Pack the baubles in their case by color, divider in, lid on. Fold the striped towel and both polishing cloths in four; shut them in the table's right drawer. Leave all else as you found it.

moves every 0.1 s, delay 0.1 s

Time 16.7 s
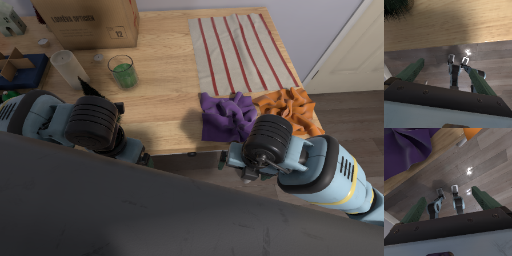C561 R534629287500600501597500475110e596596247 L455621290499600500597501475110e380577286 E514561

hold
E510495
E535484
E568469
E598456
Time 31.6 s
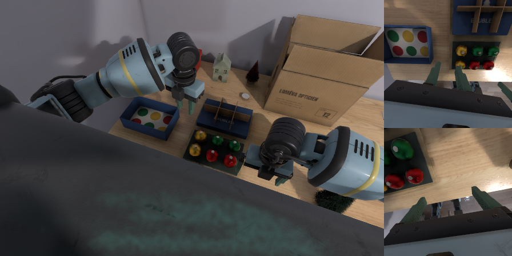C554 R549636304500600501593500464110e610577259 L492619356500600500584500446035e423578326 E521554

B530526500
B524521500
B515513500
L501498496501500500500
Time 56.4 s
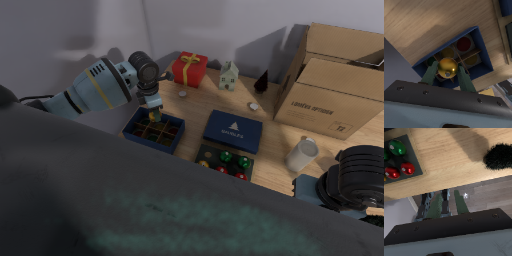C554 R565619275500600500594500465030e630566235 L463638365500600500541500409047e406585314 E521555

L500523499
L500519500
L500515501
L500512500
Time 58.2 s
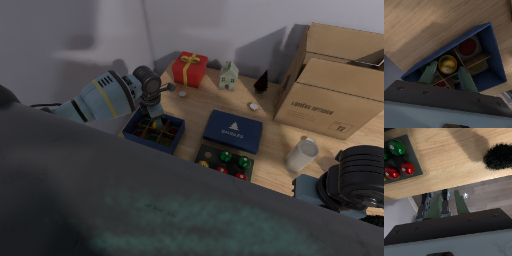C554 R565619275500600500594500465030e630566235 L462647365500600500541500409052e407588313 E521555

L501484498500500500504
L505485495
L509487491500500500503
L515489485
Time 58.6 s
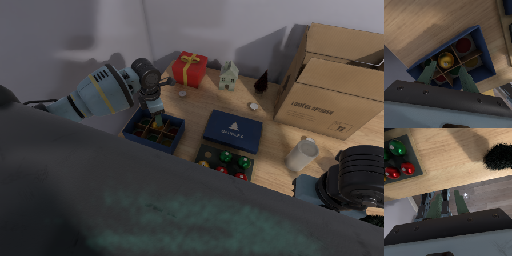C554 R565619275500600500594500465030e630566235 L465641363500600500541500409059e406586313 E521554

L519492480
L523496476
L525499474e509506500
L528500471e512507500
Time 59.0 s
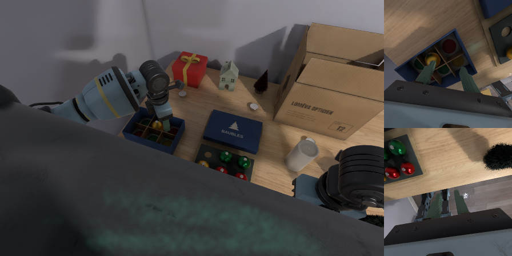C554 R565619275500600500594500465030e630567235 L474638353500600500541500409059e409589313 E521554

L531500468
L534500466
L534500465
L533500466
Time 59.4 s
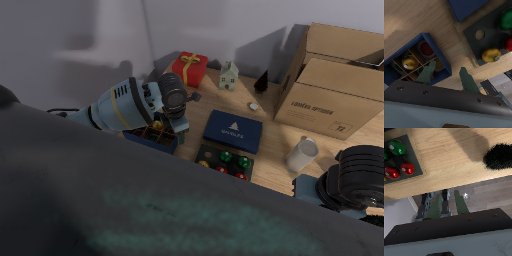C554 R565619275500600500594500465030e630566235 L488639339500600500541500409059e417594312 E521554

L532500467
L528500471
L525500474e519504501
L520504479e514498505
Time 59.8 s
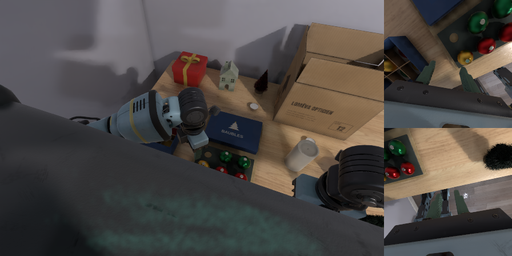C554 R565619275500600500594500465030e630567235 L500639325500600500541500409059e427597311 E521554

L517507483e513500502
L514512485
L512514488
L507510493
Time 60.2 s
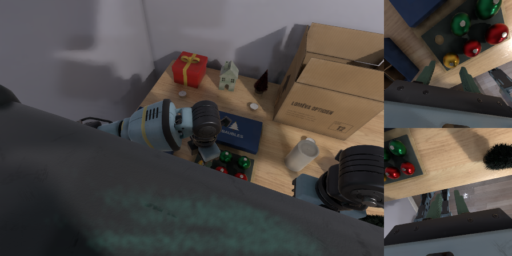C554 R565619276500600500594500465030e630566235 L507643319500600500541500409059e432599311 E521554

hold
hold
hold
L500505499
L500511499
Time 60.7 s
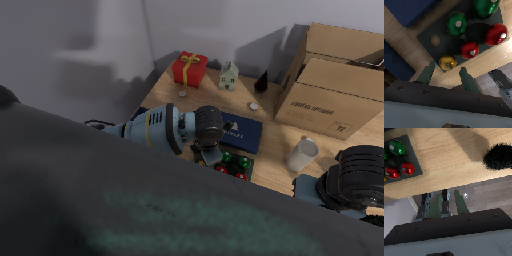C554 R565619276500600500594500465030e630566235 L508644318500600500541500409059e432600310 E521554

L500513499
L500513499
L500513499
L500513499
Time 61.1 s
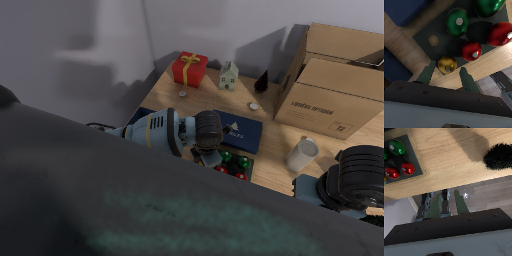C554 R565619275500600500594500465030e630566235 L508650318500600500541500409059e432601308 E521554

hold
L500502500
hold
hold
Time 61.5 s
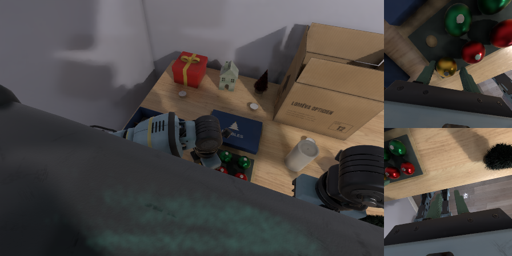C554 R565619275500600500594500465030e630566235 L508653318500600500541500409059e432602308 E521554

L500500500500500500497
L500500500500500500496
L500500500500500500497
hold
L500500500500500500497
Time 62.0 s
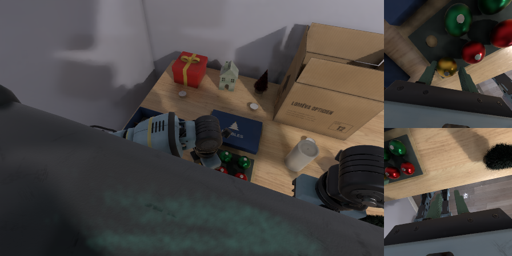C554 R565619275500600500594500465030e630566235 L508653318500600500541500409053e432602308 E521554

hold
L500500500500500500497
hold
L500500500500500500497
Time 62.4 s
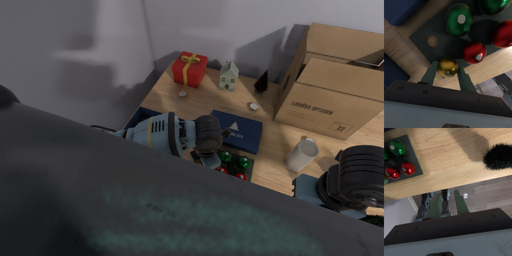C554 R565619275500600500594500465030e630566235 L507653318500600500541500409047e432602308 E521554

hold
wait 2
L500492500
L500483500
L500479500
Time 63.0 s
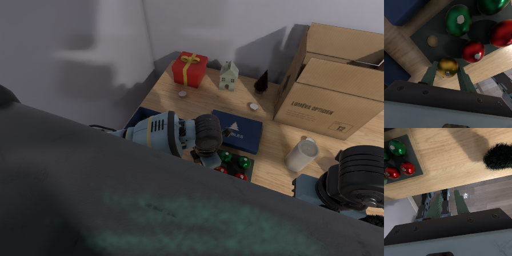C554 R565619275500600500594500465030e630566235 L508649318500600500541500409047e432601309 E521554

L500481499
L500482500
L500482501
L496482503e496488511
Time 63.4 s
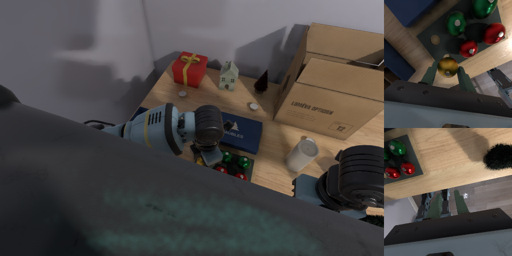C554 R565619275500600500594500465030e630566235 L508641318500600500541500409047e433599311 E521554

L490483507e490482515
L485484512e485484512
L480488516e481489507
L475493520e476490504
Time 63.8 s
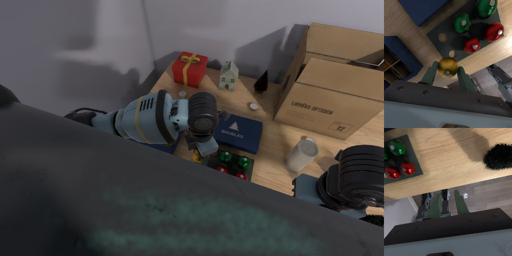C554 R565619276500600500594500465030e630567235 L501634323500600500541500409047e427593316 E521554

L470497523
L466499527
L463500529
L464500529
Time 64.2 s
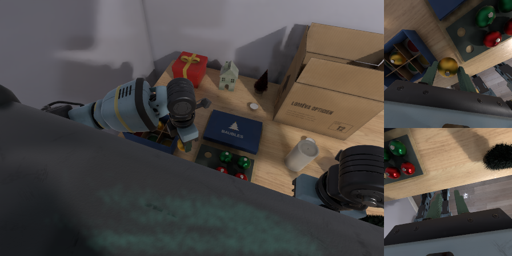C554 R565619276500600500594500465030e630566235 L487633334500600500541500409047e413587316 E521554

L467500526
L474502521
L480506516
L484510512
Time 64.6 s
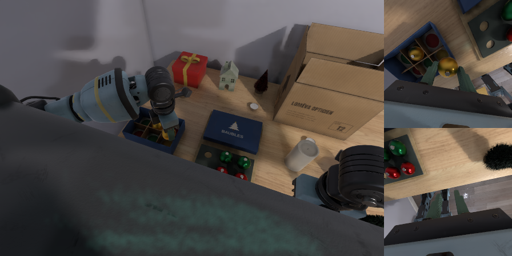C554 R565619276500600500594500465030e630566235 L475634343500600500541500409047e405584315 E521554

L487511510
L492507506
hold
hold
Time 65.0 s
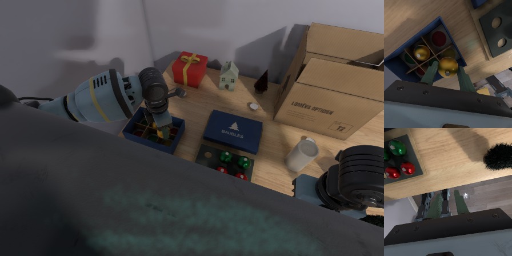C554 R565619276500600500594500465030e630566235 L472637346500600500541500409047e402583314 E521554

hold
L500511501
L499520501
L499521500
L500517501
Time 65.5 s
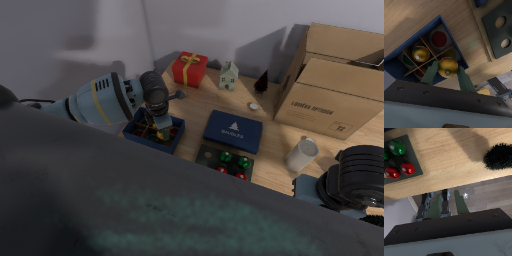C554 R565619275500600500594500465030e630567235 L471643346500600500541500409047e403585312 E521554

L500514501
L500511500
L500509499
L500508500
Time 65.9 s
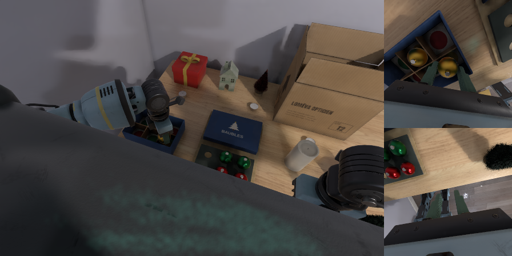C554 R565619276500600500594500465030e630566235 L471648347500600500541500409047e404587312 E521554

L500506500
L500504500
hold
hold
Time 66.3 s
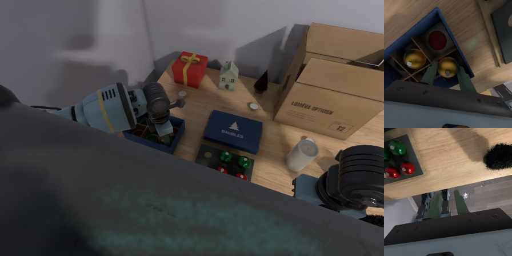C554 R565619276500600500594500465030e630566235 L471651347500600500541500409047e404588311 E521554

hold
L500500500500500500505
hold
hold
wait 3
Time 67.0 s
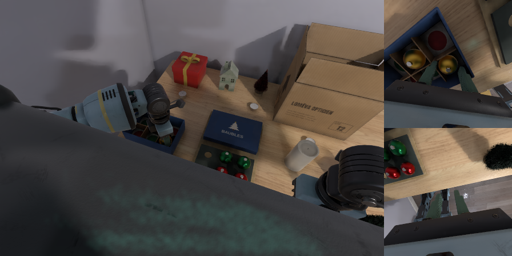C554 R565619276500600500594500465030e630566235 L471651347500600500541500409052e404588311 E521554

hold
hold
hold
L499492500
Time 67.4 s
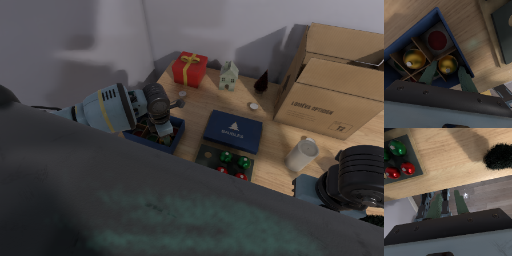C554 R565619276500600500594500465030e630566235 L471651347500600500541500409052e404588311 E521554

L499484500
L500481501
L502484500500500500504
L506486498
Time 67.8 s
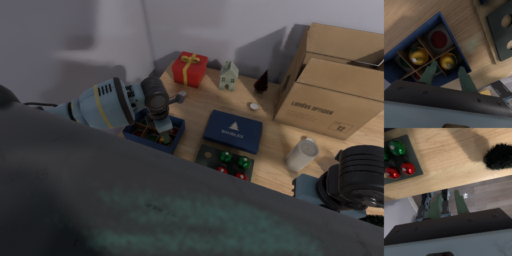C554 R565619276500600500594500465030e630566235 L471644347500600500541500409055e403586312 E521554

L513487495500500500505
L521489493
L527492492
L534496489
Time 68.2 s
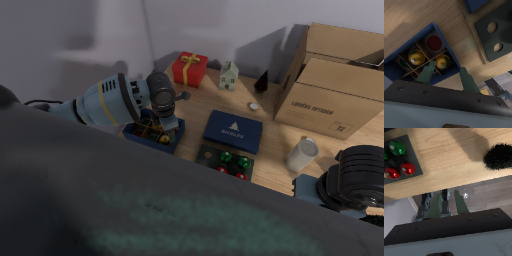C554 R565619276500600500594500465030e630566235 L480639344500600501541501409060e409587315 E521554

L538499487
L545500485
L550499484e544507507
L553499483e547505506
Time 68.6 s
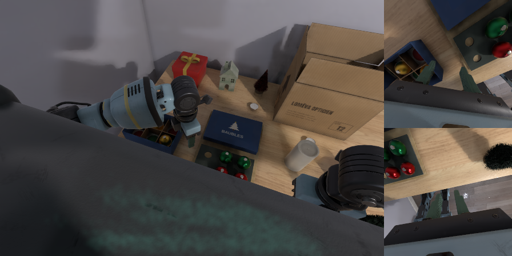C554 R565619275500600500594500465030e630566235 L499639338500600500541500409060e426590317 E521554

L551500484
L546500485
L538500487
L531503489
